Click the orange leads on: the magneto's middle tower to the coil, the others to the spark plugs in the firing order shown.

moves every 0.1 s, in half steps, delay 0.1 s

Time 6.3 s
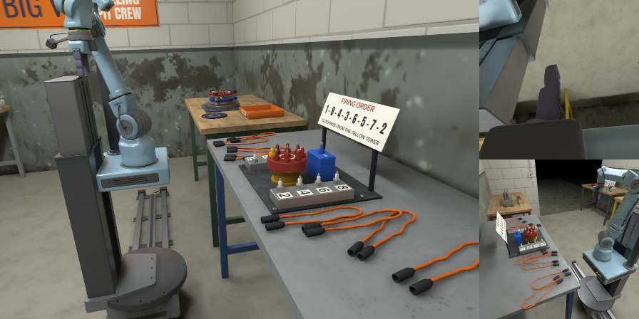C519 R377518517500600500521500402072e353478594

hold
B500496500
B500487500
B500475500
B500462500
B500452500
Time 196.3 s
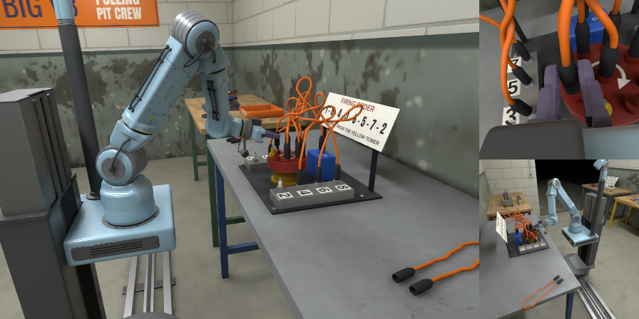C519 R529575523596525510510500401017e470494475

R496512503
hold
hold
hold
R500500500500500500500
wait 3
R498500500500500500510
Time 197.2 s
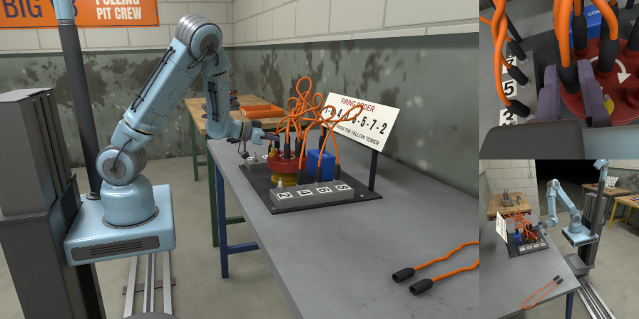C519 R529577523596526508508500400017e471495476

R498500500500500500508
hold
hold
R500500502498500502500
R500502502500500510500
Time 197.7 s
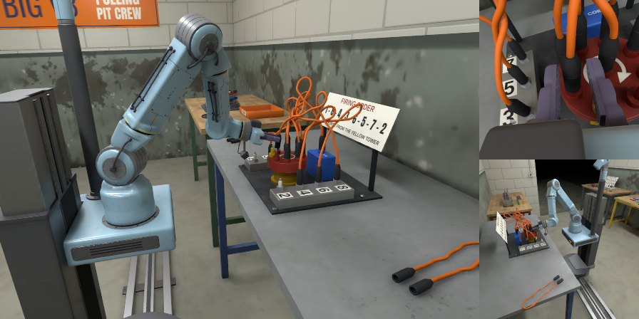C519 R529577523596528508508500400026e470494476

R498506502499502518500
R500508502497502527500
R501508504498500533500
R500506500498500535500e473482482
R500506500496500535500
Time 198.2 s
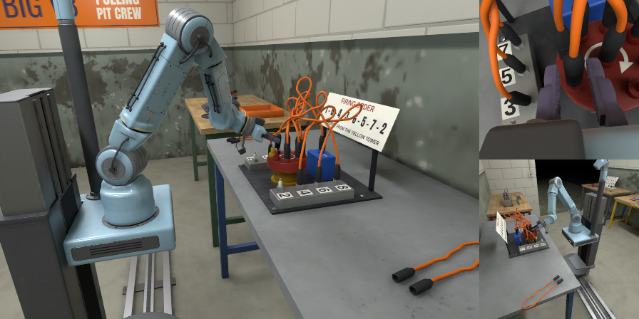C519 R529579524586550506507500400026e464490473

R500506500496500533500
R498506500497500529500
R500504500498500525500
R500504500499500516500
R500502498499500508500
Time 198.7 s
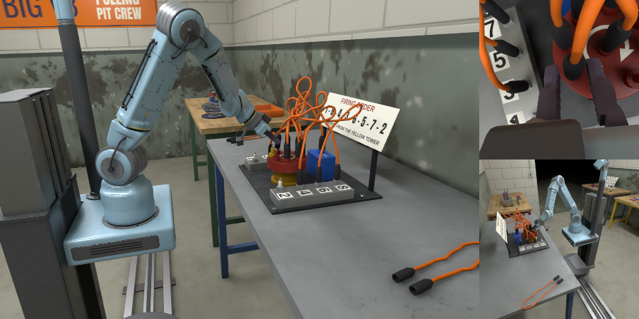C519 R528580524571571505507500400026e460487472

R500500498500500502500
hold
hold
R500500500500500500475
hold
hold
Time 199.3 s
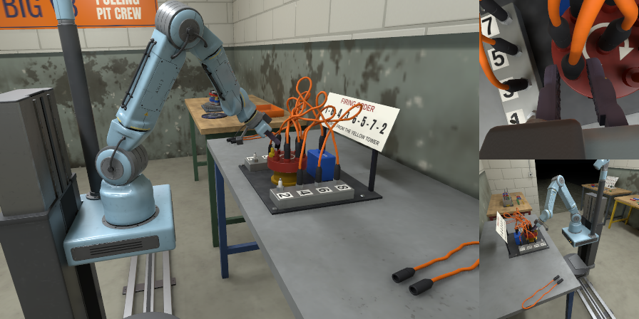C519 R528580524570571505507500400023e460487472

R500500500
hold
hold
hold
hold
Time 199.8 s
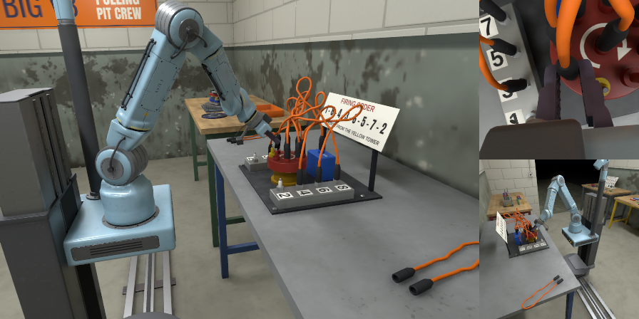C519 R528580523570571505507500400018e459487472

R498500502501500496500
R498500502500498490500
R498500502500498488500
R498502502502498489500
R498508502
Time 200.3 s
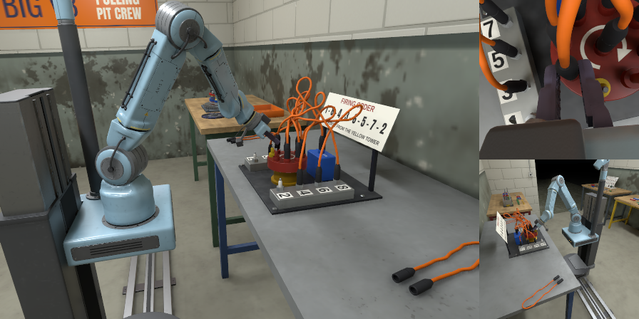C519 R528580523575566506508500400018e460488472

R500518502
R500530502500500498500
R500540502e540526497
R500544502
R500538502
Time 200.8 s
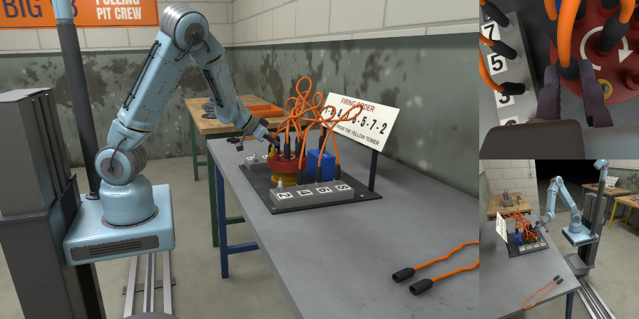C519 R528583523579561506508499400019e465490472

R500514502
R500496502
R501488504
R501486504
hold
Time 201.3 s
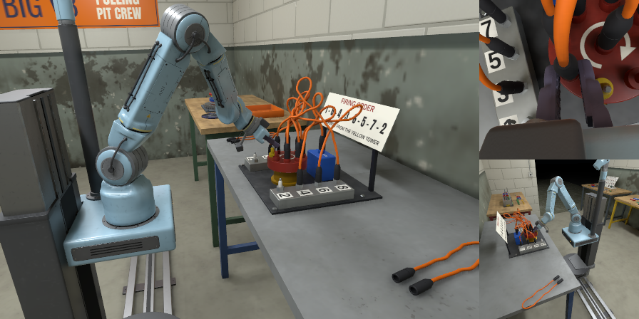C519 R528583523576565506508500400018e462489472

hold
R498500500500500500500
hold
hold
hold
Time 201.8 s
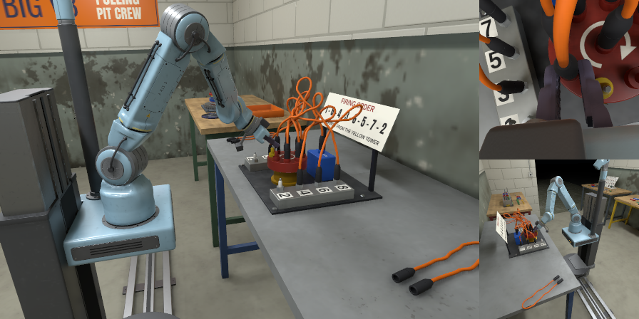C519 R528583523576565507508501400017e463489472

R500500500500500500500
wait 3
R500498500500500500510
R500492502498500500507
R500488502498500498500
hold
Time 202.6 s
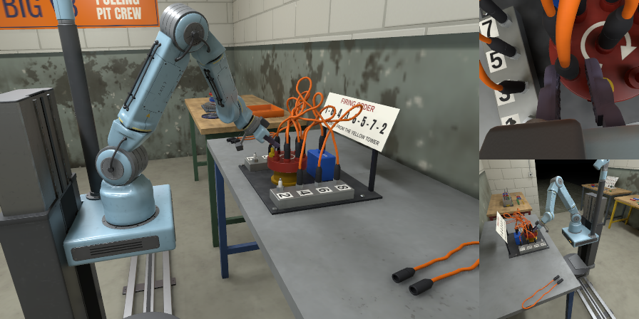C519 R528582523576565506508500400025e461488472

hold
R501500504
R495496505
R476480502500498502500
R457464487499498504500
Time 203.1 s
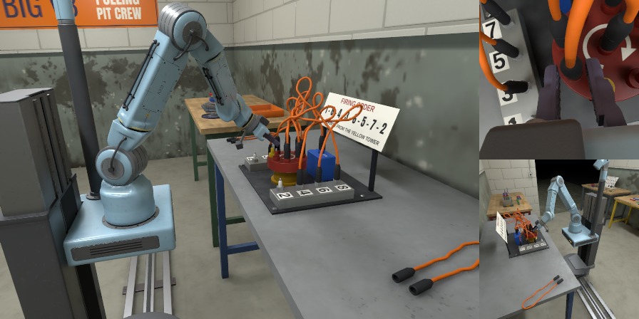C519 R527581524576565506508500400025e458487473

R457460453499496506500
R470468420498492511500
R495486397498490513500e426476468
R518504389498490511503e469492459
R533516387498492511500e498502452
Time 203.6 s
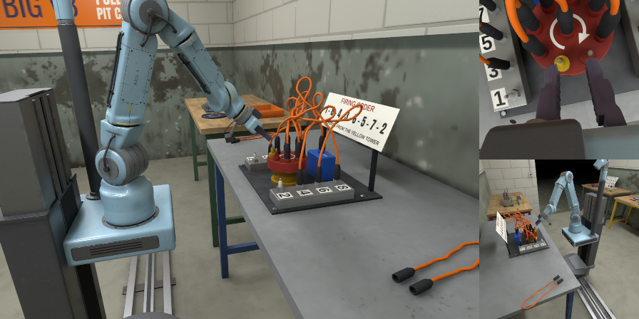C519 R521573506570570510515500401025e438479466

R534518391500492510500
R536520390500490510500
R540522390500490510500
R540522392499490508500
R541522394497492509500
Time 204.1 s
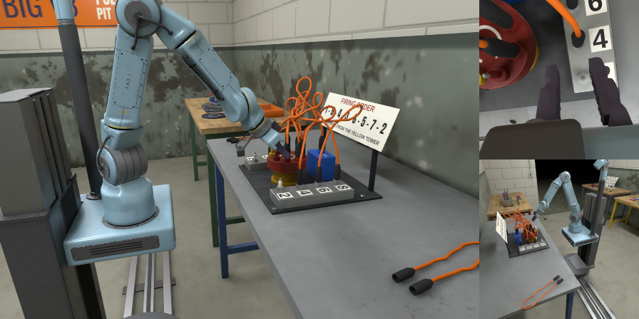C519 R532579472562577516525501403028e443483451

R541522394497492509500
R541522398499490508500
R540524392499492508500
R540524392499492508500e545534464
R541522394497492509500e547538466
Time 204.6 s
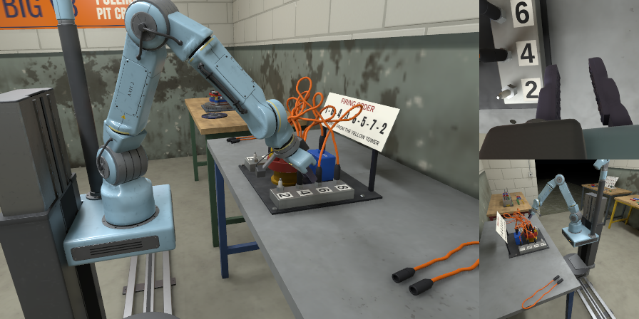C519 R543586442553582521533502406028e454491440

R543522393497492509500
R542524391498492511500
R541524394498492511500
R541526396495494509500
R541528394495496509500
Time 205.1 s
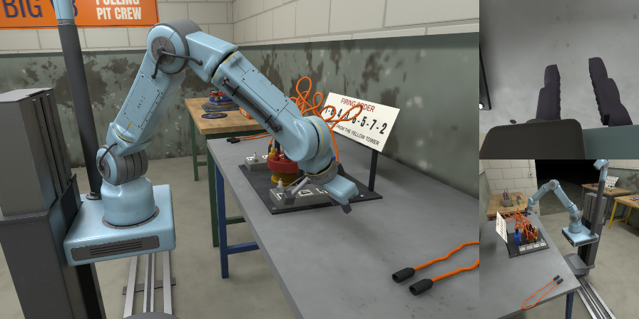C519 R554592415544587522540503408028e468505428

R539530396494496511500
R536530401490498514500
R529526420490500512500
R521520444491502508500
R511510470
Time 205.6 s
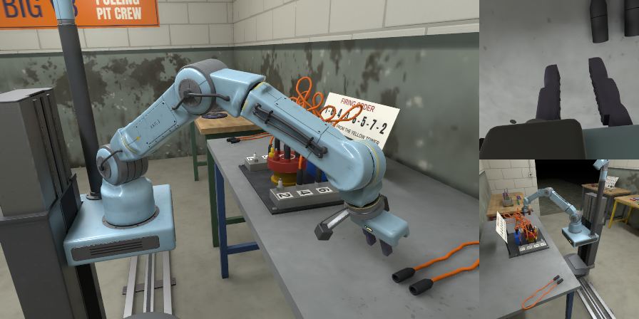C519 R562600390534593517542502409028e480524420

R505502493498500500500
hold
hold
R519512503500500498500
R538522506
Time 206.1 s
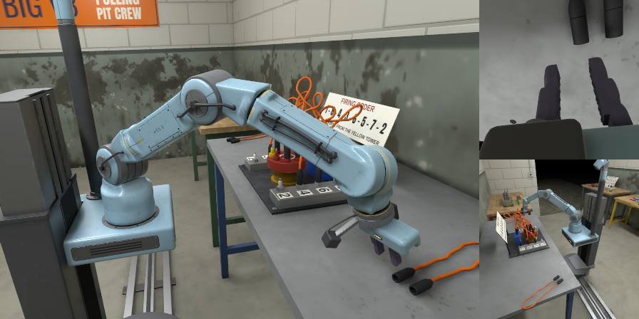C519 R565601388534593515541500409028e482527420

R548530506500498498500
R545528504
R531530503500500498500
R516530501
R504526499
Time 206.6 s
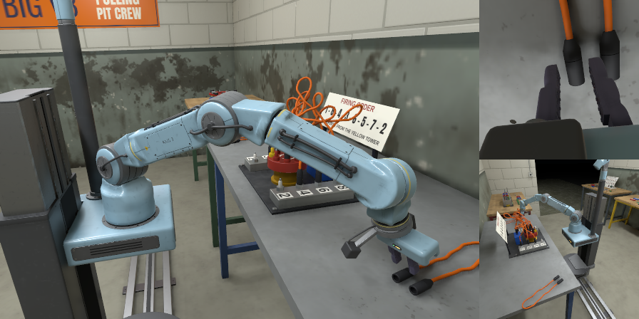C519 R574610389535593516542500409028e489539420

R500526500
R499516496
R501506494
R501500496
hold
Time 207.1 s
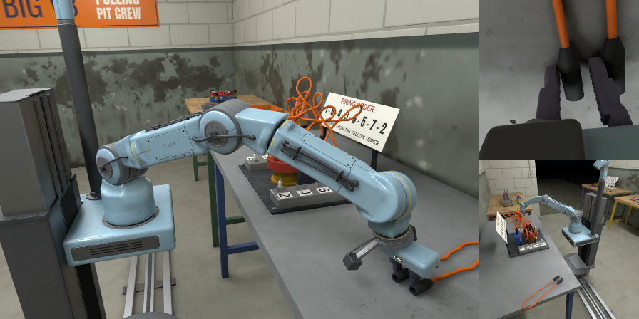C519 R575613388535592516542500409028e489541419

hold
R500500500500500500472
hold
hold
hold
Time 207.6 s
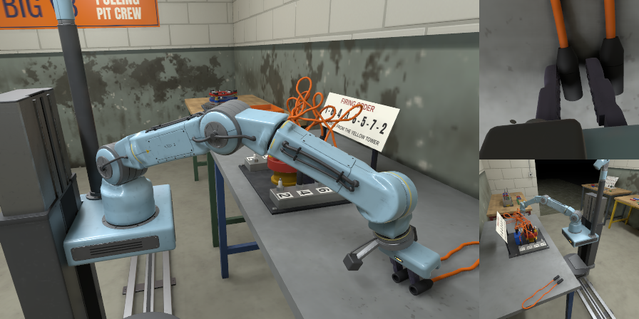C519 R575613388535592516542500409019e489541419

hold
hold
hold
hold
R489482504
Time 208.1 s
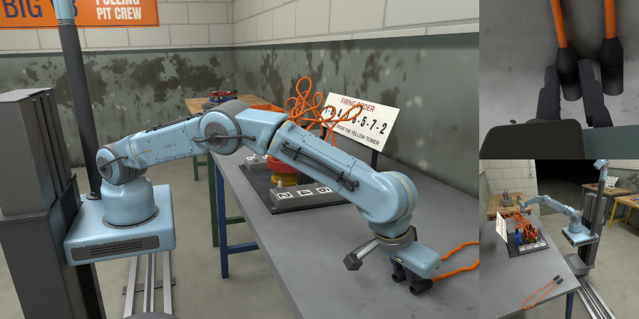C519 R575613388535592516542500409018e489541419

R476464512
R455462522
R437474533
R424486540
R420494542
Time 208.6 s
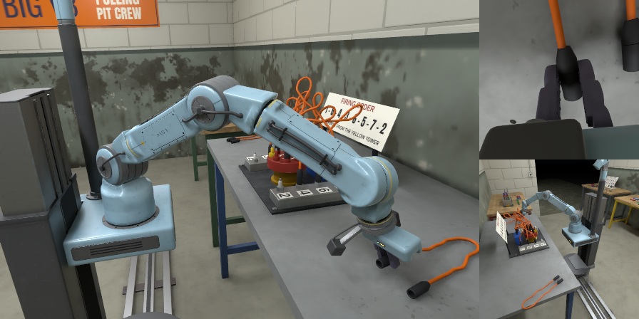C519 R563606394535592515542499409018e479521422

R424502540
R428506539
R440514531
R457524522
R470532515
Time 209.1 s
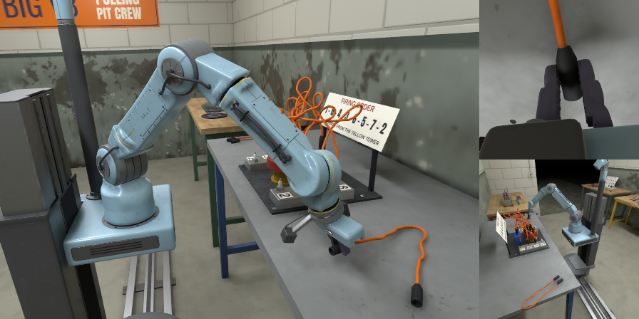C519 R544608403535592515542499409018e468509423

R480532512500500500510
R489520506500500500509
hold
hold
R500498500
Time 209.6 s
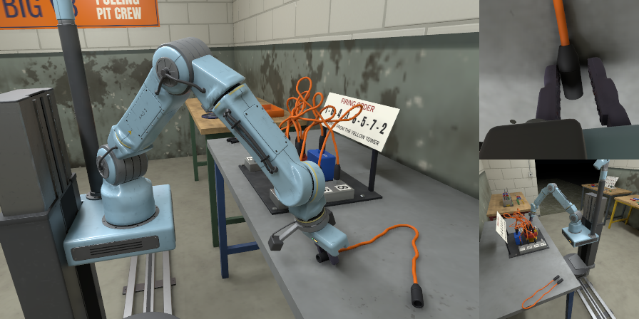C519 R541613405535592515542499409027e468510422

R498484500496500511500
R496470501490500522500
R499466506485500533500
R501468506481500542500
R506474509478500546500
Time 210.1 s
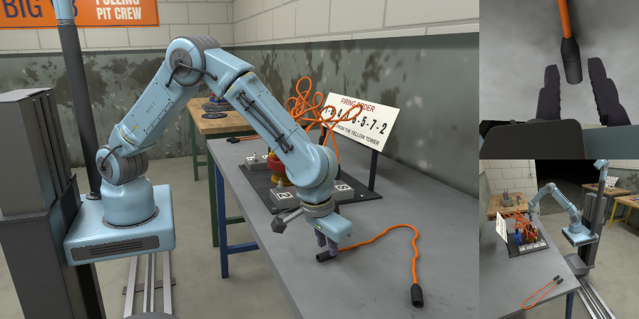C519 R540606406512599506542500409027e476508436

R508480509478500548500
R510484508478500548500
R510484510476500549500
R510484512476500549500
R510484510478500546500
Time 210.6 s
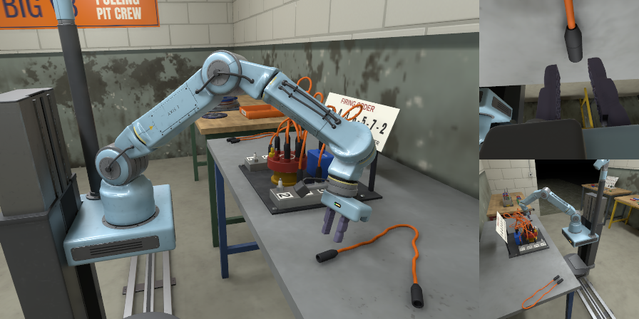C519 R543601409464592482542499409027e492520451

R510482510480500546500
R510482510479502544500
R510488508482502538500
R508492509488500526500
R503496506494500515500
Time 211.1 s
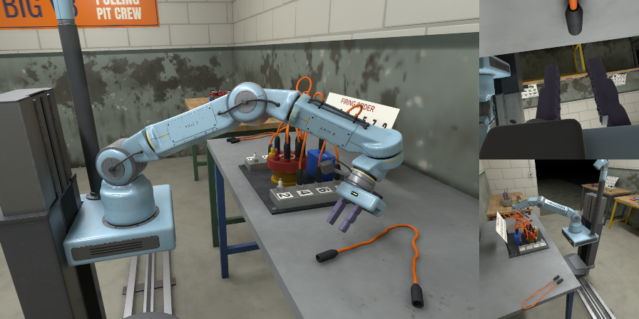C519 R545597411438573471542499409027e504539457

hold
R500500498
hold
R498504498
R490518490
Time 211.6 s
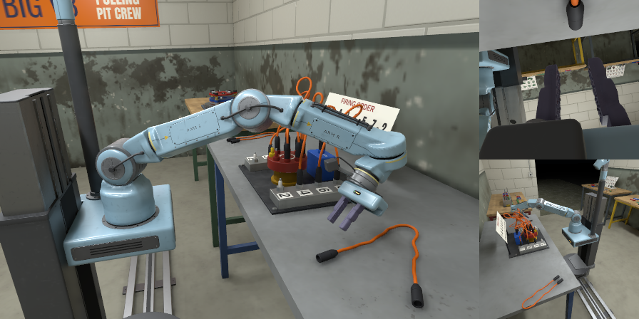C519 R545597412436571470542500409027e504541458

R484532480502500498500
R480542477
R480544479502500498500
R487538484
R492532491
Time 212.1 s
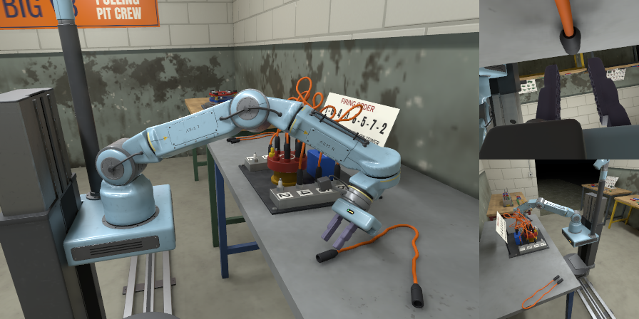C519 R540608406437572471542500409027e504541454

R495530497
R498526498
R501514496
R503504495
R501500496
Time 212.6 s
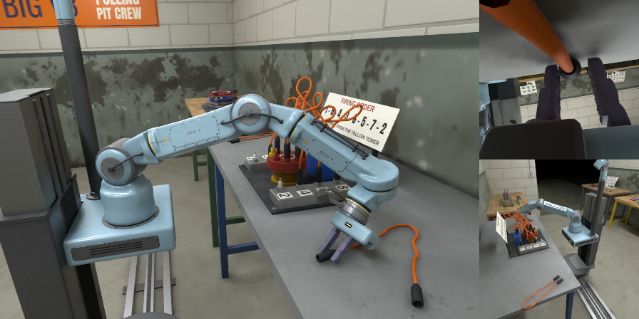C519 R540613405437572471542500409027e505543453

hold
R500500500500500500473
hold
hold
hold
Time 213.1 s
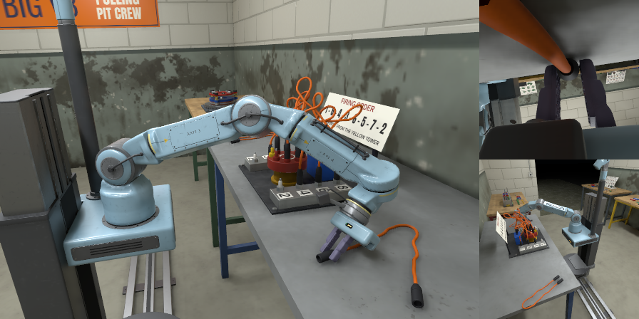C519 R540613405437572471542500409019e505543453

hold
hold
hold
hold
R500474500504500489500
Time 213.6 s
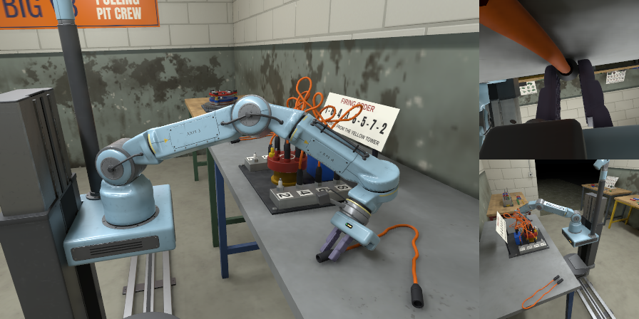C519 R540613405437572471542500409018e505543453

R501450504508502476500
R496444523512504463500
R492460546515506457500e438384515
R483478568516506453500e431386524
R480496583516506451500
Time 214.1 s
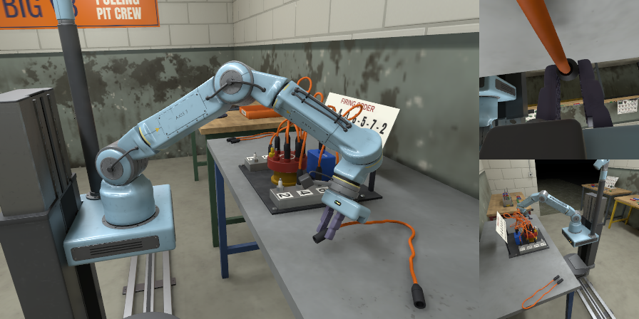C519 R538602414465592483538497407018e491517456

R478504587516506451500
R476504587517504448500
R479504581518504450500
R482502574518506450500
R485496564518504450500
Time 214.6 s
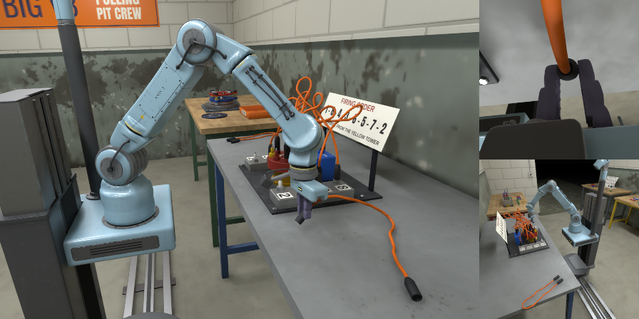C519 R532603437510599499530496405018e471496458

R485486553516504453500
R477472557513504457500
R469460566510504466500
R464452571509502472500
R465454569508500478500
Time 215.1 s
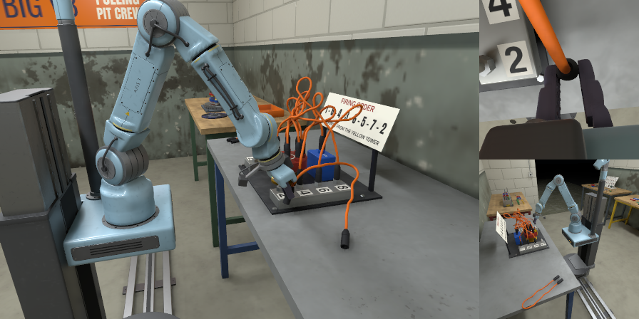C519 R524593457547588509525497403018e450485452

R468456564507502483500
R470460562507502483500
R473464557505500483500
R477468555505500483500
R496488545507502481500e495504472
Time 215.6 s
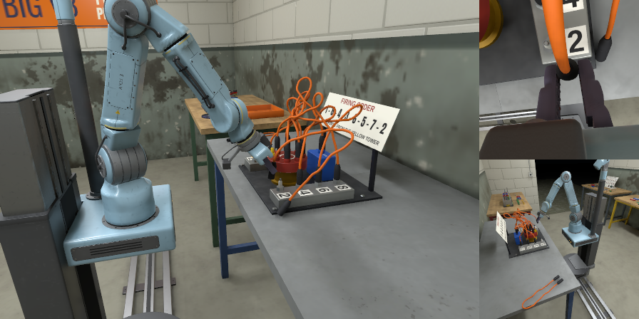C519 R517583471560579512523498403018e435480451

R515512526510502476500e535524443
R518518513507500483500e538526447
Re516514477
R498500502500500498500
hold
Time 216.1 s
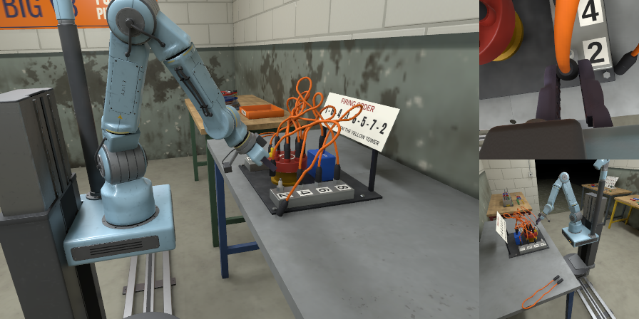C519 R519585475569571515521500402018e440484442

hold
hold
hold
hold
R511500502
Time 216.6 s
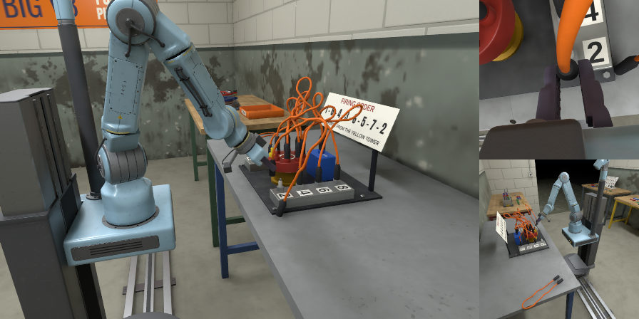C519 R519585475569571515521500402018e440484442

R519500503
R523504504502500500500
R523506504502500498500
R518508501
R511510502
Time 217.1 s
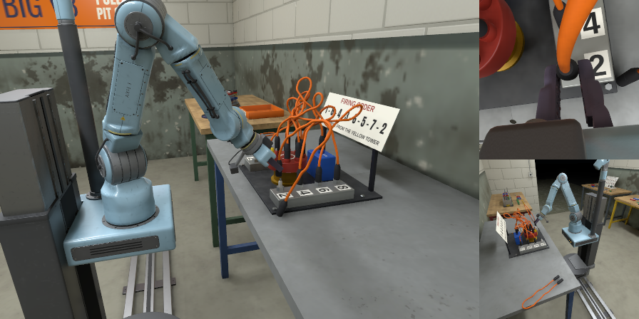C519 R524587476569570516521500402018e446486441

R504510501
R502512500
R498512500
R500514500
R500518500
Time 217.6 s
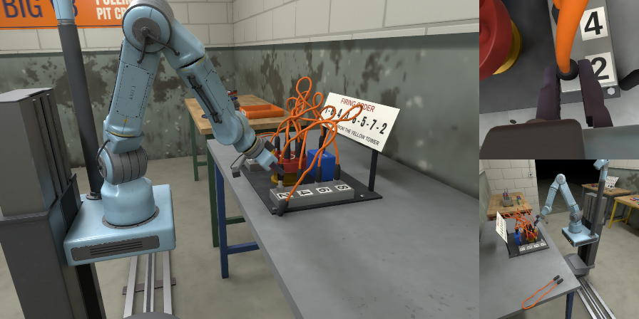C519 R525590476570570515521500402018e450489439

R500520500
R500522500
R500526500
R500530500
R500534500
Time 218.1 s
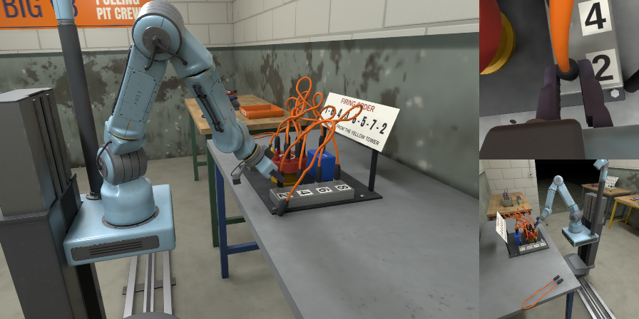C519 R525595476571568515521499402018e455493435

R500536502
R500534502
R500518502
R500504502
R500498502
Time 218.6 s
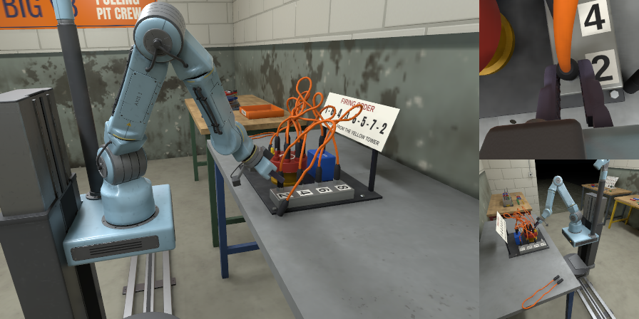C519 R525595476571569515521500402018e455493436

R500494502
hold
hold
hold
hold
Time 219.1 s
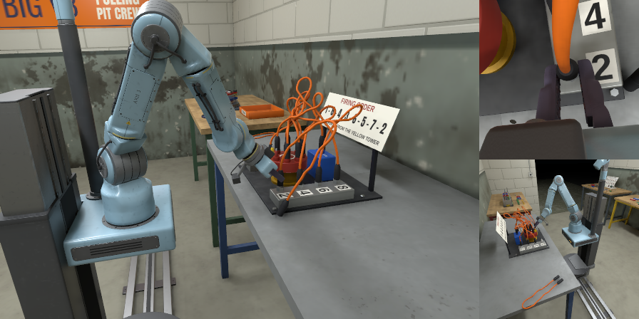C519 R525594476569570515521500402018e454491437

R500504500
R500512500
R502526500
R502540502
R502542502
R502538502
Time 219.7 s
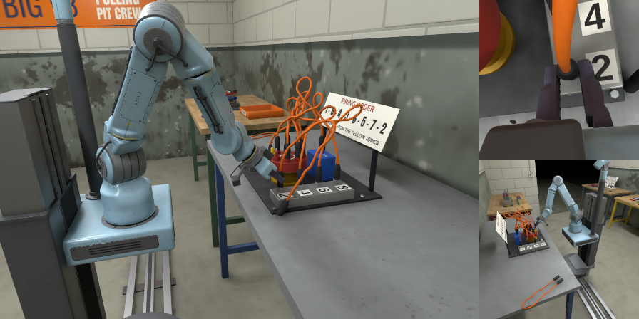C519 R525596476572567515521498402019e457494435

R502514500
R502492502
R502486502
R500484502
hold
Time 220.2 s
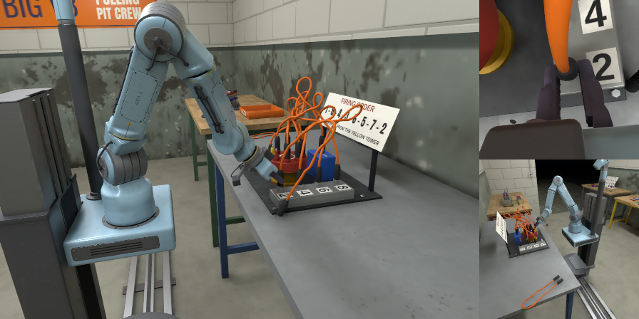C519 R525595476569571515521500402018e454492438

hold
hold
R500498500500498500510
R500498500500498500507e499504492
R500500500
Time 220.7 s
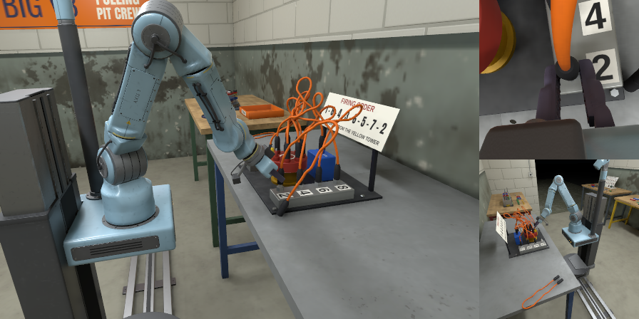C519 R525594476569571516522500402027e454491437

hold
R500500500
R500498502
R503496504
R503494504
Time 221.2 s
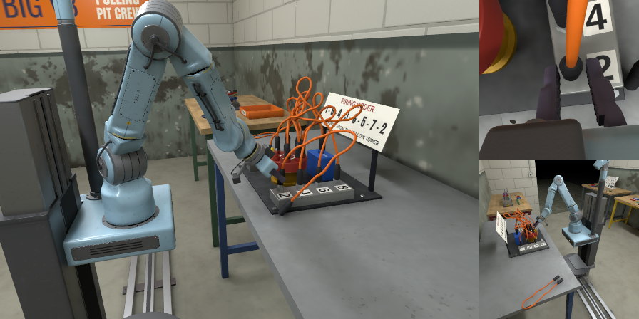C519 R525594476569570516522500402025e453491437

R502494502
R502496500
R502500498
hold
hold
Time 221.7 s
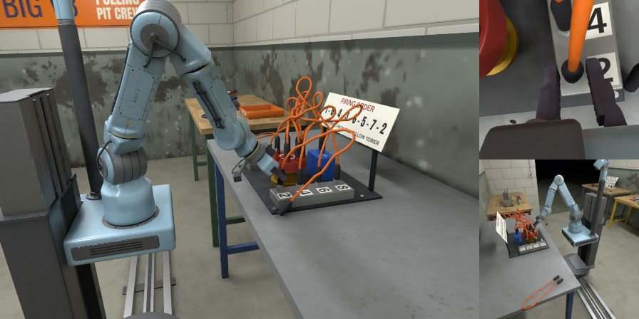C519 R526593476569570516522500402025e453491438

R500500500500500500475
hold
hold
R500500500
hold
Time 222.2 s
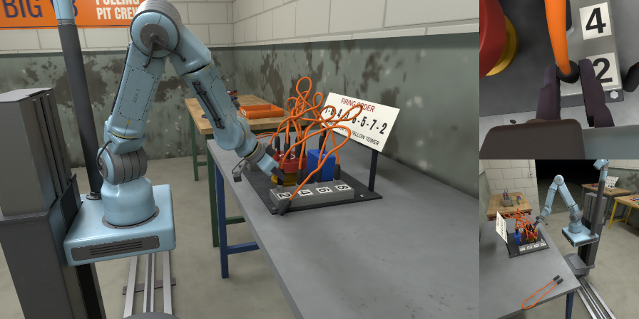C519 R526593476569571516522500402018e453491438

hold
hold
hold
R498508500499500496500
R498520500501502492500
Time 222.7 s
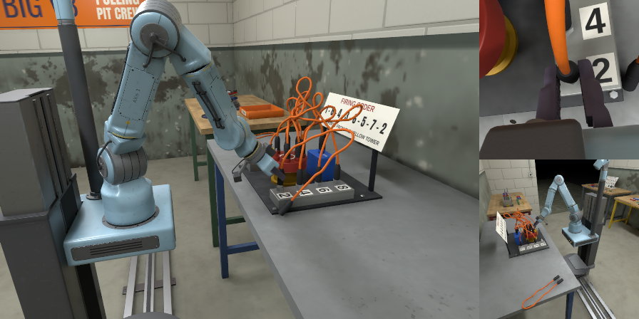C519 R525594476571569515521499402018e454492437

R498534500
R498542500
R500546502
R500542502
R502512502
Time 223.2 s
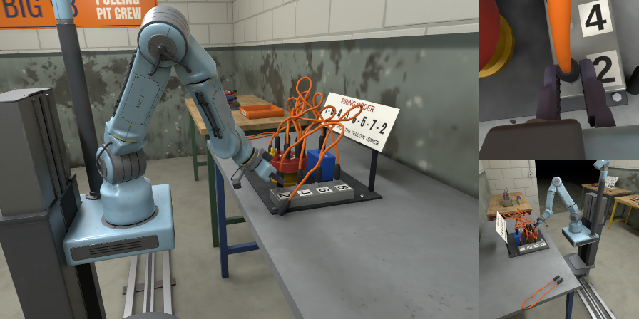C519 R525597476574566515521500402018e458496432

R502488502
R502480502e478480514
R500482502e485486507
Re496496501
hold
